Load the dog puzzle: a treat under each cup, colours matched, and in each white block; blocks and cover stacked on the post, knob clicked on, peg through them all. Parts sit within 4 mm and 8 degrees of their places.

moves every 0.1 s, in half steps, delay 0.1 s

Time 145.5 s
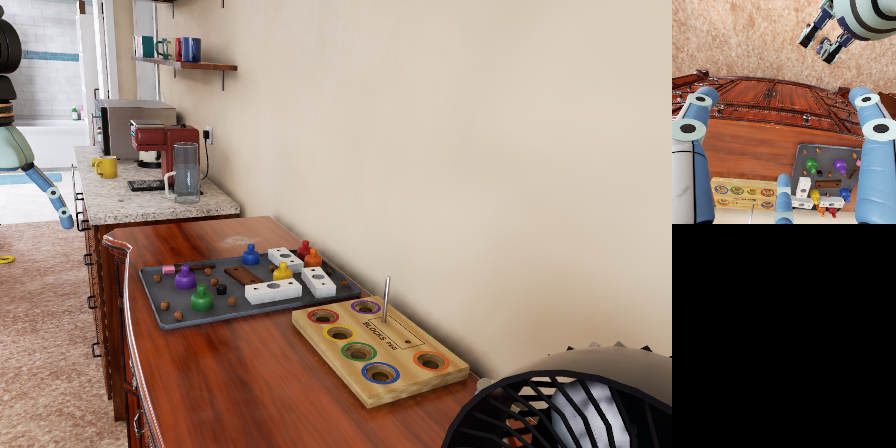C518 R381568425501600500492500600142t500418647i571541647m429541647e302517461

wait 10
R500494500
R500482500e500482500
R500466500e498464499
R503454500e498454499
R503446500500500500500e501456498
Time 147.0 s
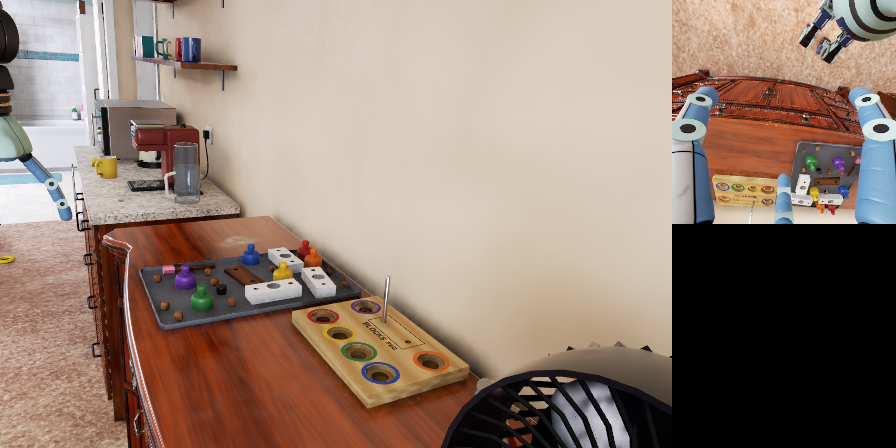C518 R380564425501600500492500600142t500418647i571541647m429541647e302513460

R500446500e498456499
R500458500e498456499
R502460501e498454499
R502460501e496452499
R500466500e496452499
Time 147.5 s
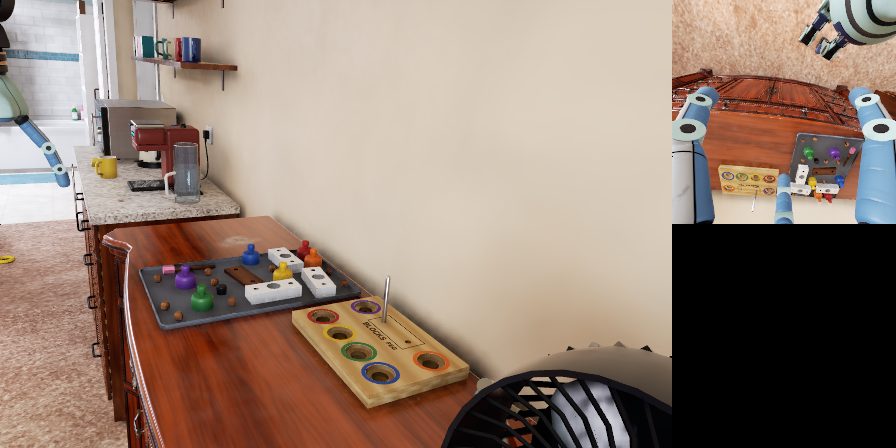C518 R381551425501600500492500600142t500418647i571541647m429541647e302501460

R500480500e496456499
R500496500
hold
hold
R493494500
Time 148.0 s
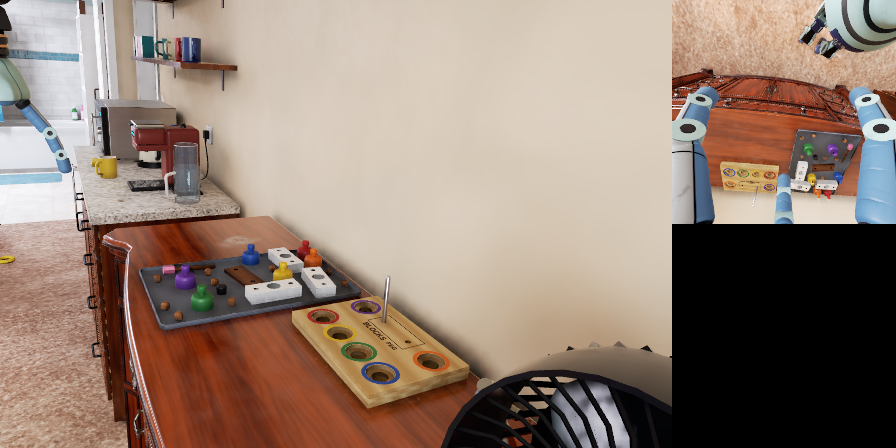C518 R382547426500600500492500600142t500418647i571541647m429541647e302492460

hold
R509502502t500507500i494497500m506497500
R524512508500504500500t500512500i490494500m510494500
R542524517500510500500t500511500i490494500m510494500
R567540528500518500500t500509499i491495499m509495499
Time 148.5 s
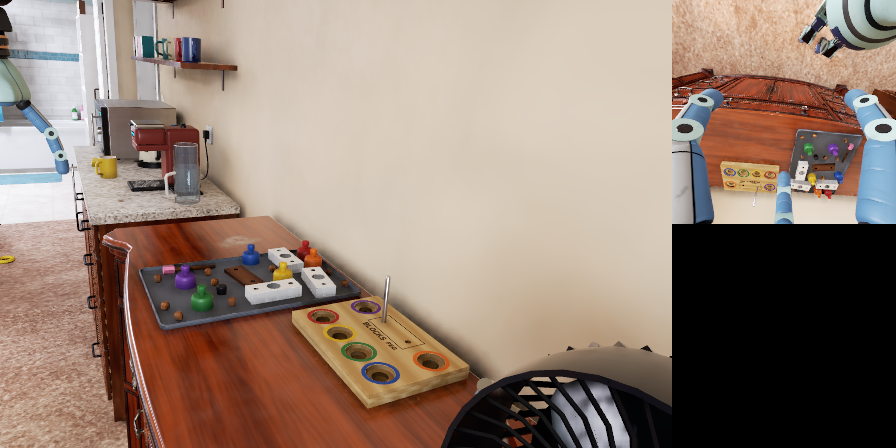C518 R383547426501600500493500600133t500425647i565537647m435537647e303492459

R586552539500526500500t500506500i491495500m509495500
R590564553500534500500t500505500i490495500m510495500
R585570566500540500500t500505500i490494500m510494500
R573572580501542498500t500507500i490494500m510494500
R560574587501542498500t500508500i490494500m510494500
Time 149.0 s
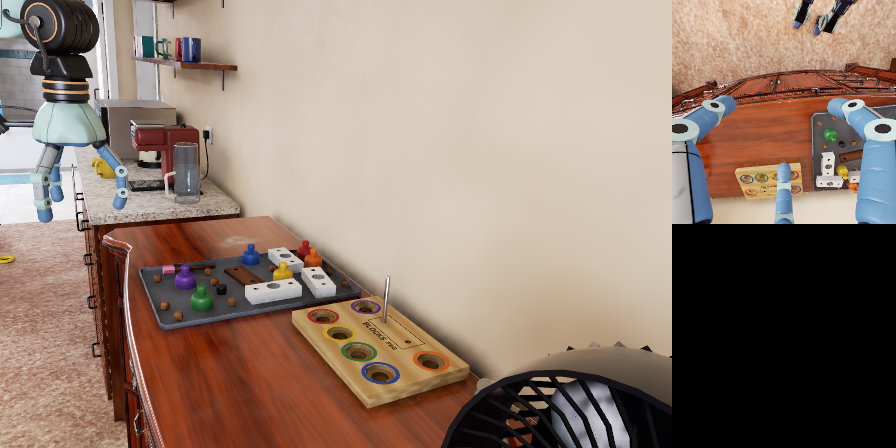C518 R404562438499600499520501598103t500437647i550529647m450529647e320495455

R546574595501540498500t500508500i490494498m510494498
R536572595501536498500t500508500i490494494m510494494
R526564585501530498500t500509500i490494490m510494490
R518554573501522498500t500509500i489494488m511494488
R510538553501514498500t500512494i490494492m510494492
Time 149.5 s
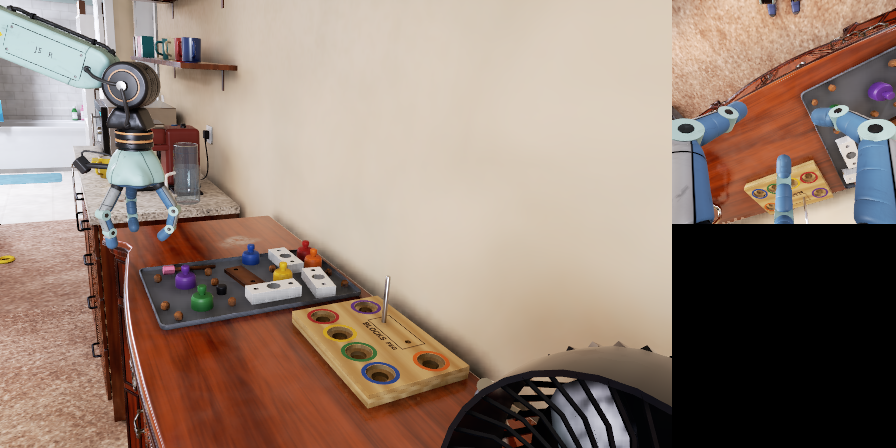C518 R416582462499600499552501585069t500450647i534519641m466519641e333499459

R508524533501508498500t500512490i491495496m509495496
R504510515t500512488i498499499m502499499
Rt500511491i496498499m504498499
Rt500509495
Rt500506499
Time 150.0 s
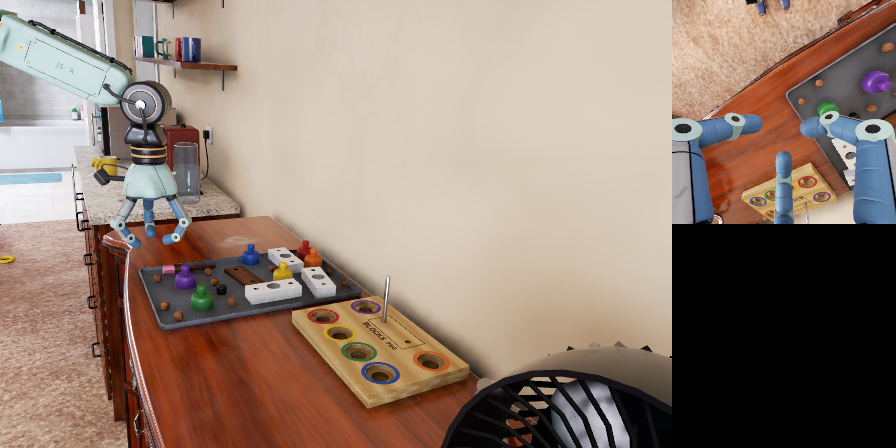C518 R418587471500600500558500582041t500469634i523514633m477514633e336501461

R500500500t500499502
Rt500496502i496497498m504497498
Rt500503499i500499500m500499500
Ri501500500m499500500 B507500506
B520499517
